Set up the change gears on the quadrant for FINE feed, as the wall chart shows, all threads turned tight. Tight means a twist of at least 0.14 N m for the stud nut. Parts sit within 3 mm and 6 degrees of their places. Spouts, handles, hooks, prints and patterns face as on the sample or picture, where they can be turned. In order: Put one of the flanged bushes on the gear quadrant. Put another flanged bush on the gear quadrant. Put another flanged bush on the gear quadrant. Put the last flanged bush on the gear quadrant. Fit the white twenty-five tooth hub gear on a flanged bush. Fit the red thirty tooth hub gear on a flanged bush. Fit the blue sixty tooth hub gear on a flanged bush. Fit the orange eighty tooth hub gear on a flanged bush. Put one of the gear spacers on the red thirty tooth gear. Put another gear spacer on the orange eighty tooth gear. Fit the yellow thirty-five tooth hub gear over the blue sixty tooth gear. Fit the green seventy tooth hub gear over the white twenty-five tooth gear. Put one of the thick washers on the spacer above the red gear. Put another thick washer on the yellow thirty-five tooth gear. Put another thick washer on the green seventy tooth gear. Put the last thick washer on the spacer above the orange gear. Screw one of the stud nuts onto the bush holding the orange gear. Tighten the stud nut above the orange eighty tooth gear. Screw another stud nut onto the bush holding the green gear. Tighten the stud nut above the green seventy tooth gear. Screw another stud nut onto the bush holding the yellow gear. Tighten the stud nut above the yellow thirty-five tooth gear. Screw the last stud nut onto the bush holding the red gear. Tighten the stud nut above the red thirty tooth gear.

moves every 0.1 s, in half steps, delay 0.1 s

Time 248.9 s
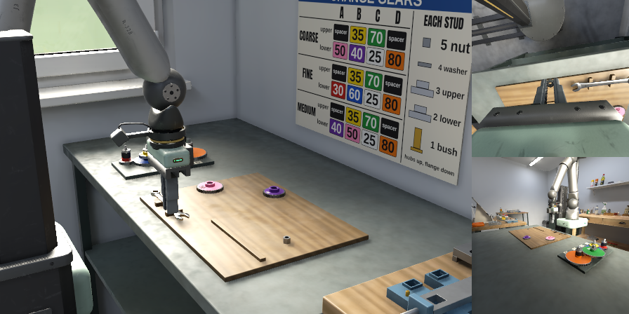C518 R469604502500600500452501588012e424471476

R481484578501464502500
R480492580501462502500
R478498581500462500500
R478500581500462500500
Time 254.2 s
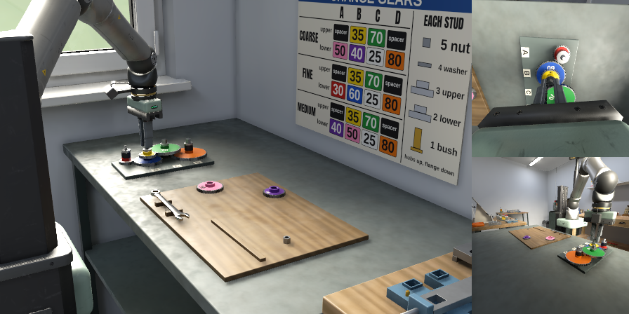C518 R441609611500600500458500591012e418507535

R500502500499598498500
R500502500500600500500
R500502500500600500500
R500500500499600498500e477506508
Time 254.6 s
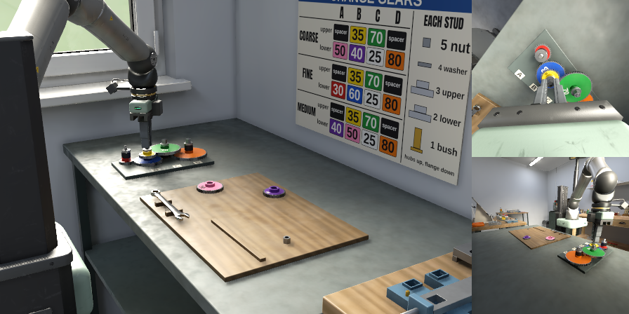C518 R441609611500600500533500595012e411508537

R500500500500600500500
R500500500500600500500
R500500500499600498500
R500500500500596500500
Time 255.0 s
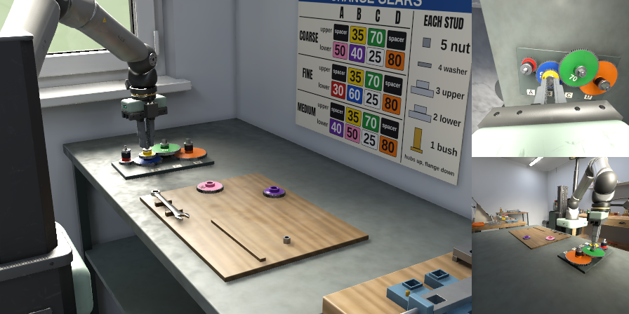C518 R441609611500600500589500545012e406510538

R500500500500576500500
R500500500499556498510
R500500500500530500509
R500500500500510500500
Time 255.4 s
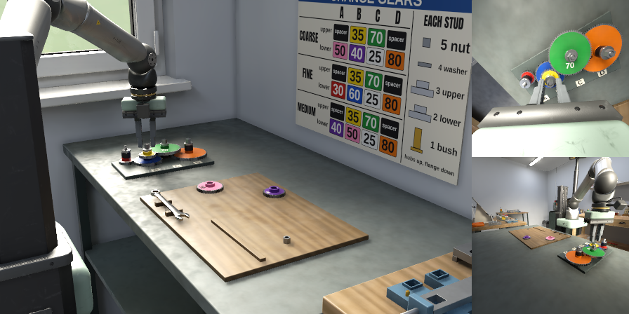C518 R441609611500600500600500503021e402511539

hold
R500500500500496500500
R500500500500476500500
R500500500500452500500
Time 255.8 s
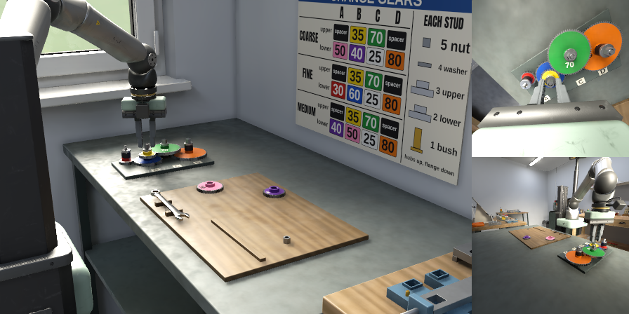C518 R441609611500600500600500509021e403511539

R500500500500426500500
R502500499500406500500
R500500500500398500500
R498500501500396500500
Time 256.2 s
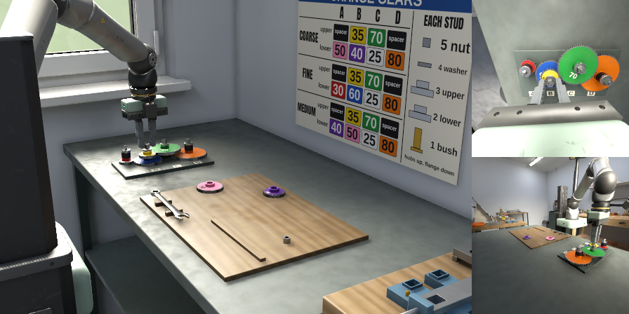C518 R441609611500600500572500569021e408509538

R500500500500396500500
R500500500500396500500
R500500500498396501500
R500500500498394501500
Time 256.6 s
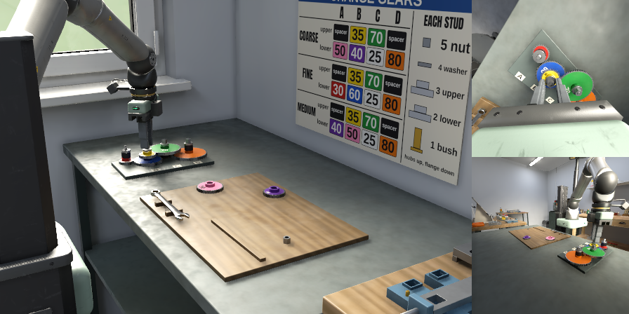C518 R441609611500600500501500600021e414508536

R500500500501394502500
R500500500501396502500
R500500500500396500500e535498491
R500500500500396500500
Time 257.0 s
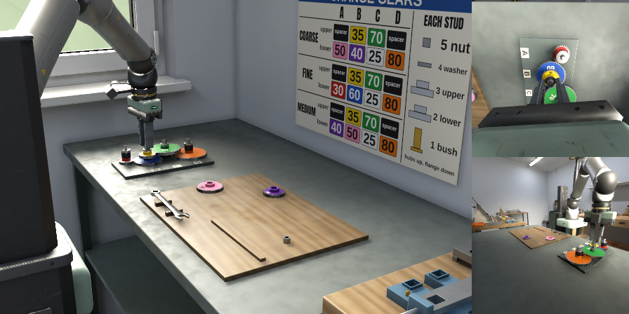C518 R441609611500600500428500569021e421507534

R502500499500396500500
R500500500500396500500
R500500500500396500500
R500500500500396500500
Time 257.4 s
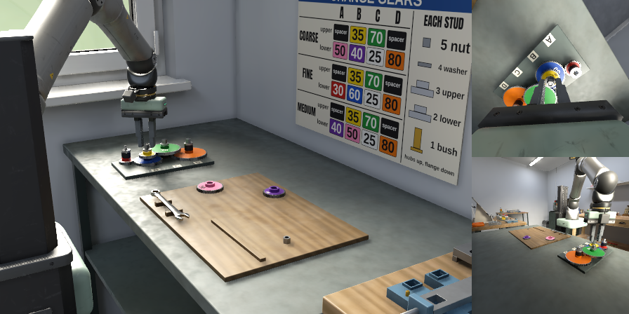C518 R441609611500600500400500496021e427507533

R500502500498396501500
R500500500498396501500
R500500500500396500500
R499500498501394502500
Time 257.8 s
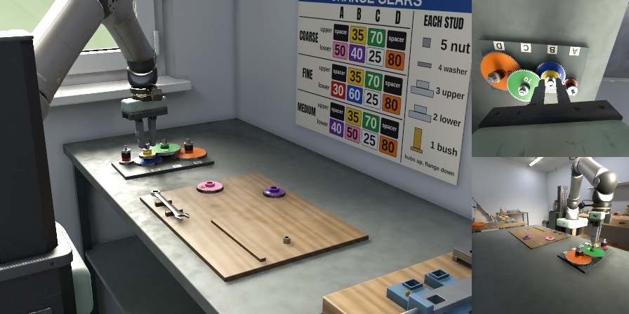C518 R441609611500600500433500426021e434508531

R500502500501394502500
R500500500500396500500e535510491
R500500500500396500500
R501500502500400500500
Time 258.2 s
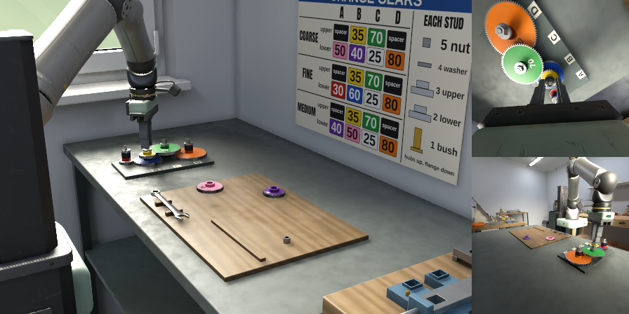C518 R441609611500600500508500400021e441511530

R500500500500418500500
R500500500500440500500
R502500499500468500500
hold
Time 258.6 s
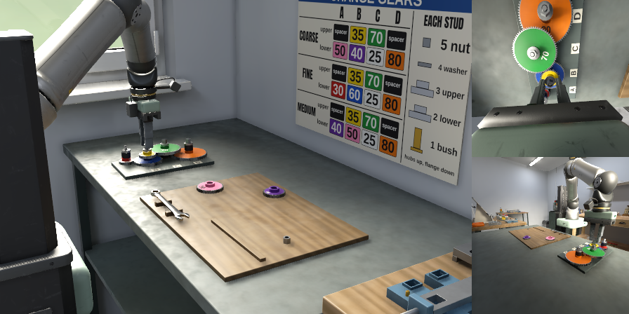C518 R441609611500600500552500415021e444512529

hold
hold
R500500500500502500479
hold
hold
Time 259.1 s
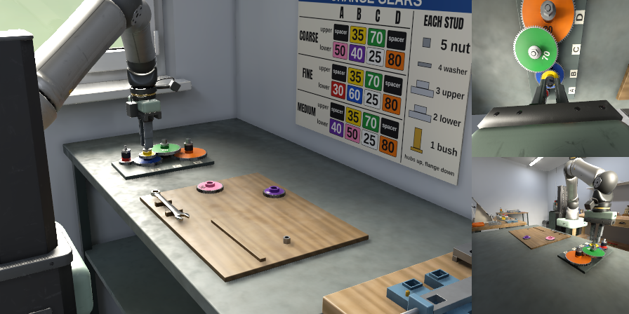C518 R441609611500600500552500414012e444512529

hold
R500500500500504500500
R500500500500522500500
R500500500500544500500
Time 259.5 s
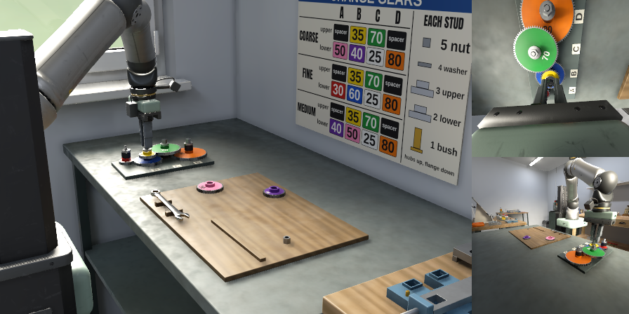C518 R441609611500600500545500411012e444512529

R500500500500572500500
R500500500500594500500
R500500500500604500500
R500500500500604500500
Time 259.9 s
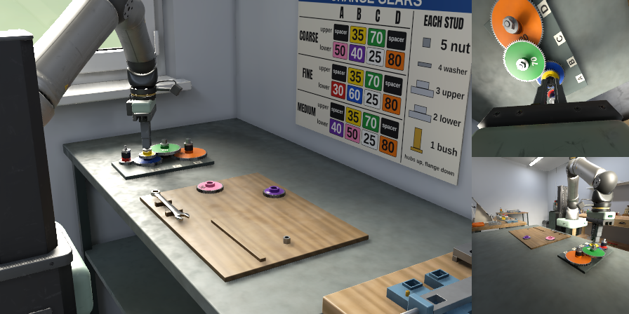C518 R441609611500600500481500402012e438509530

R500500500499604498500
R500500500499604498500
R500500500500604500500
R500500500500606500500e477498508
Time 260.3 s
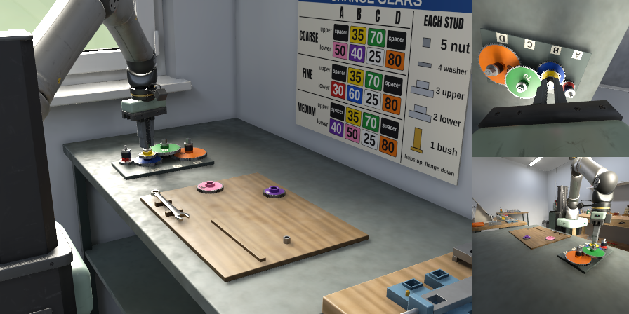C518 R441609611500600500416500446012e431507532

R500500500500604500500
R500500500500604500500
R500500500500604500500
R500500500500604500500
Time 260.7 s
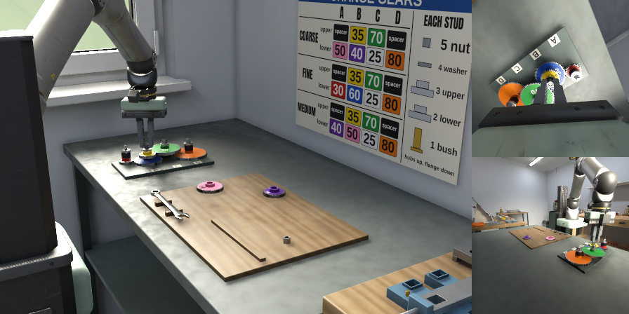C518 R441609611500600500403500523012e425507533

R500500500500604500500
R500500500500606500500
R500500500499606498500
R500500500499604498500
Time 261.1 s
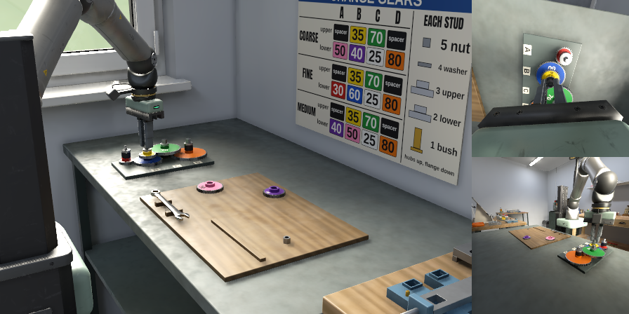C518 R441609611500600500450500586012e418507535

R500500500500604500500
R500500500500604500500
R500500500500604500500
R500500500500604500500
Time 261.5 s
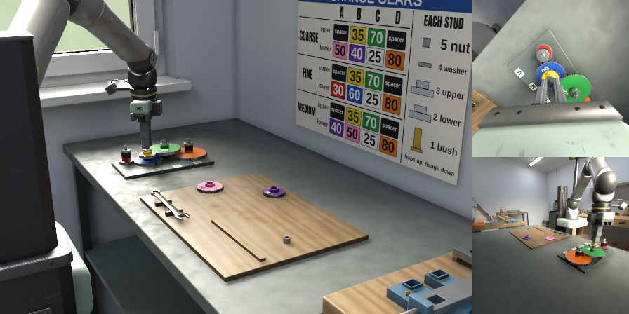C518 R441609611500600500527500596012e411508537

R500500500500604500500e479506507
R500500500500604500500
R500500500500604500500
R500500500499602498500
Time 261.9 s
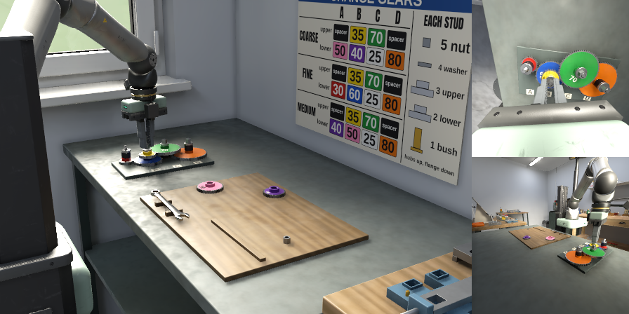C518 R441609611499600500588500548012e406510538

R500500500499584498500
R500500500500558500510
R500500500500530500509
hold
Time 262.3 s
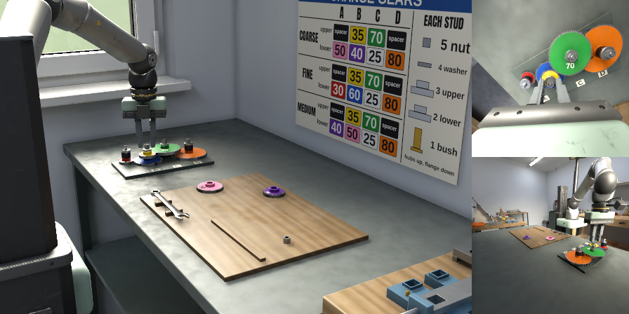C518 R441609611500600500600500503021e402511539

hold
R502500499500496500500
R500500500500478500500
R500500500500454500500
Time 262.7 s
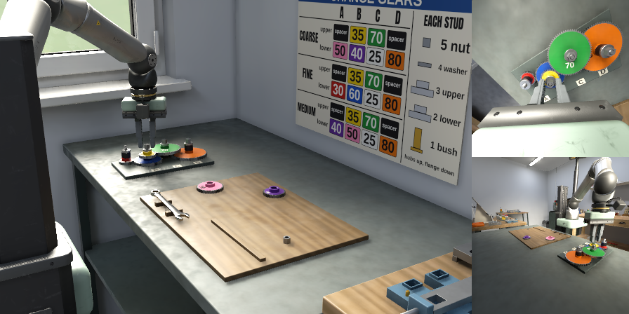C518 R441609611500600500600500509021e403511539

R500500500500426500500
R502500499500406500500
R500500500500398500500
R500500500500396500500
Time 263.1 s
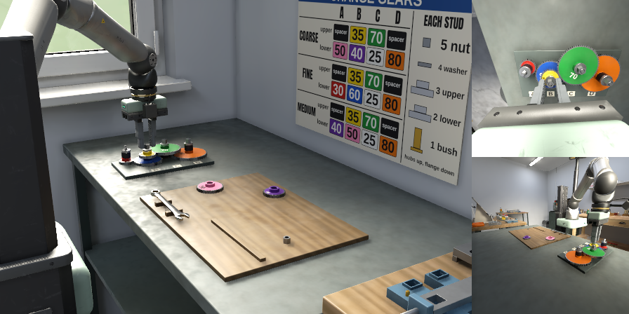C518 R441609611500600500573500569021e408509538

R500500500500394500500
R500500500500394500500
R500500500500396500500
R500500500500396500500
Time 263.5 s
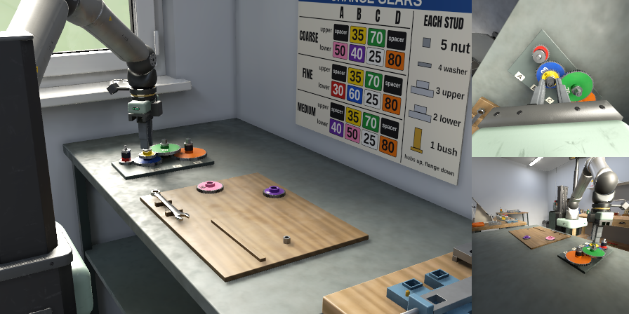C518 R441609611500600500500500600021e414508536

R500500500498396501500
R500500500498396501500
R500500500501396502500e537498491
R500500500501396502500
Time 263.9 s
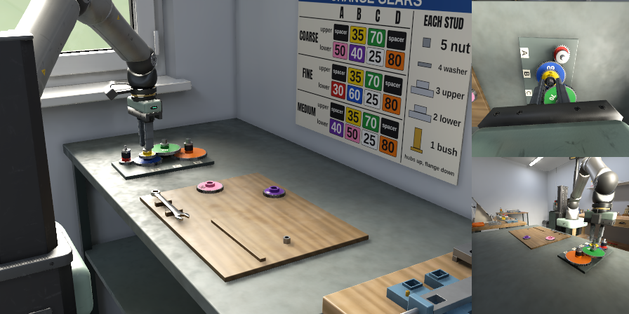C518 R441609611500600500428500570021e421507534

R502500499500396500500
R500500500500394500500
R499500498500394500500
R500500500500396500500
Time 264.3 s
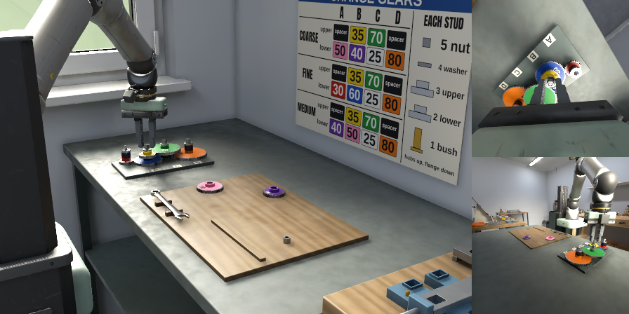C518 R441609611500600500400500496021e427507533

R500500500500396500500
R500500500500396500500
R500500500500396500500
R500500500500396500500e536510493
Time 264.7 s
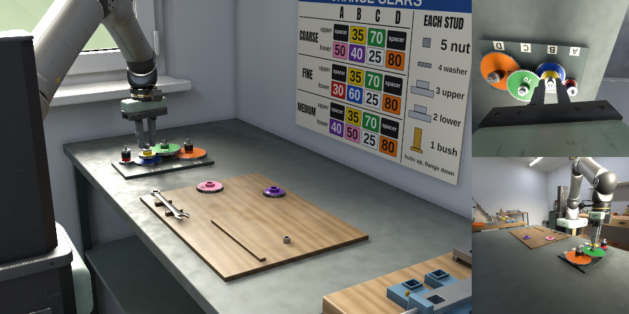C518 R441609611500600500434500425021e434508531

R500500500500396500500
R500502500500396500500
R498500501500396500500
R500500500500398500500
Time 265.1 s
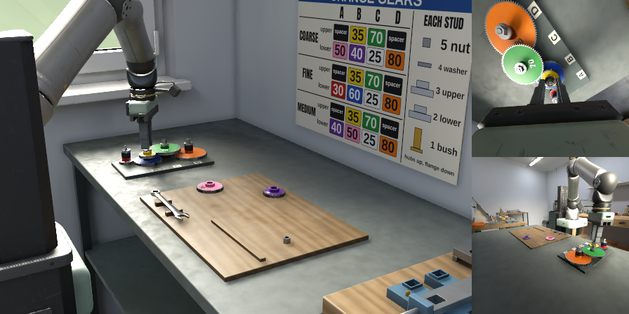C518 R441609611500600500508500400021e441510530

R502500499500418500500
R500500500498442501500
R500500500500468500500
hold
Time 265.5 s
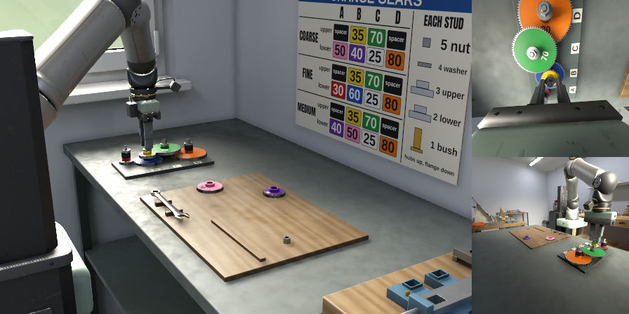C518 R441609611500600500552500415021e444512529

hold
hold
R500500500500500500479
hold
hold
